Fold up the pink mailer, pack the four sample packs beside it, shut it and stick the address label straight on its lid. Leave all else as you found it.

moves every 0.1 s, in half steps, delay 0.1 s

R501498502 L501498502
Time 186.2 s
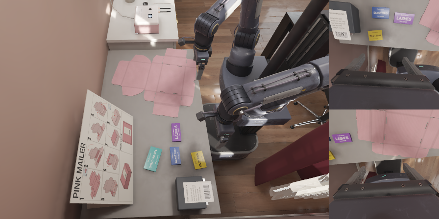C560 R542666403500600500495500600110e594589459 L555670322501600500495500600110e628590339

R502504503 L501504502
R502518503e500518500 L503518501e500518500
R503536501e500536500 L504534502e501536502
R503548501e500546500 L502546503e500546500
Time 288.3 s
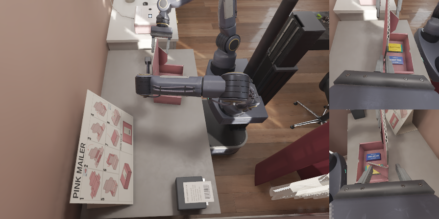C560 R497677439491568428401500513067e574607497 L491676397510568572599500487005e561622342

hold
R501498502498500501460
R501498502498500501460
R503498501500500500460
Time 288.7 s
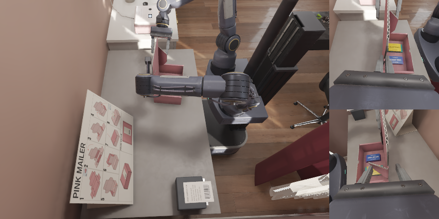C560 R496677439491568427401500513062e574607497 L491676398510569572599500487005e561622342

R502498499500502500460
R500498500500502500460
R502500499500500500467
hold
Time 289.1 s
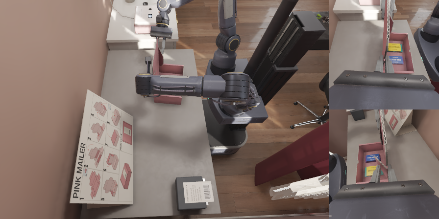C560 R496677439490568427401500513007e574607497 L491677398511569572599500486005e561622342

hold
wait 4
L501498502500496500529
hold
hold
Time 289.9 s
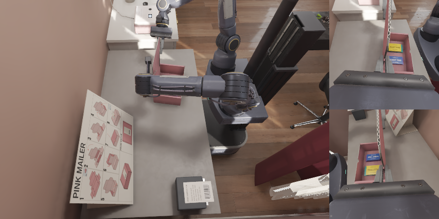C560 R496677439491568427401500512005e573607497 L491677398510569572599500486005e561622342

hold
hold
hold
L497484482493500500509
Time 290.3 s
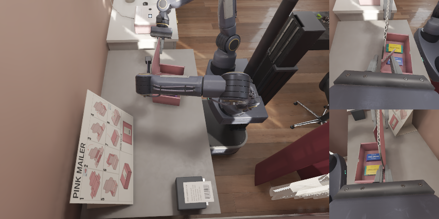C560 R496677439491568427401500513005e574607497 L491676398510569572599500487034e561621342

L489454449478500503500
L473432441463500506500
L456426458453500506500
L442434489450500505500
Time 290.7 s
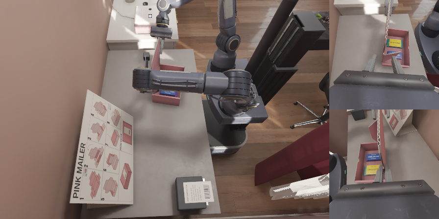C560 R496677439490568427401500513005e574607497 L487667388508581558599500487043e559620347

L439446518453500506500
L450456544460500506500
L479474578472500505500
L505490601483500504500
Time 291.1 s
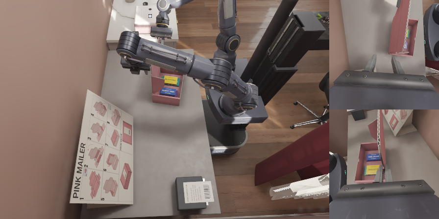C560 R496677439491568427401500513005e574607497 L475656393505595531599500487043e546625365

L520496610490500502500
L522496612491500501500
L520496610491500501500
L525496595494500502500
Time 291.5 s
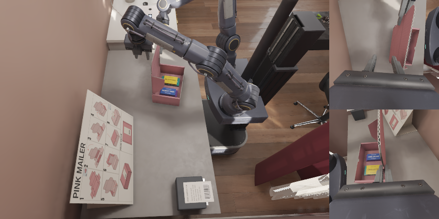C560 R496677439490568427401500513005e574607497 L479655416503597523599500487043e546623378

L537494553
L546494510498500501500
L550500492
L549510493496500501500
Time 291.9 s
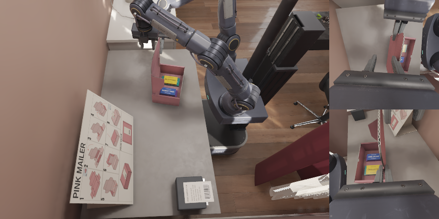C560 R496677439490568427401500513005e574607497 L486655425502598520599500487043e553618377

L544522494488500501500
L540532494483500500500
L534544496480500499500
L522550497481500501500
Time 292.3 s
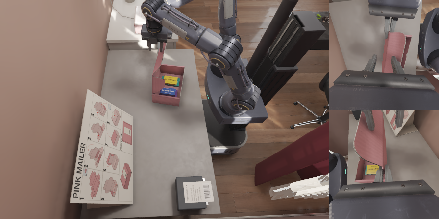C560 R497677439491568427401500512005e573607497 L495659424501599511599500487043e559614375

L510552500482500503500
L503548501487500502500
L500530500
hold
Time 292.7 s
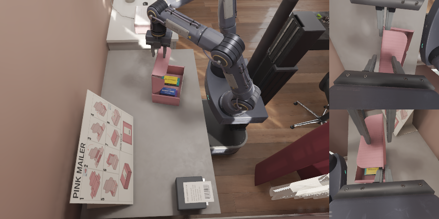C560 R497677439491568427401500512005e573607497 L496668424500600500599500487043e559614377

hold
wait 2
R500500500500502500540
R500500500500502500540
R500500500500502500540
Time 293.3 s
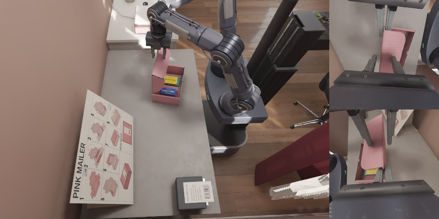C560 R497677439491568427401500513005e573607497 L496668424500600500599500487043e559614377

R500500500500502500540
R500498500500500500540
R502496499500500500534
hold
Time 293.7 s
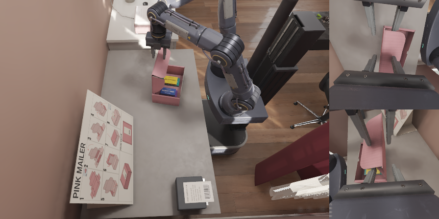C560 R496677440491568427401500513050e573607497 L496668424500600500599500487044e559614377

hold
hold
hold
R502500503503502501500
R507500517507504500500
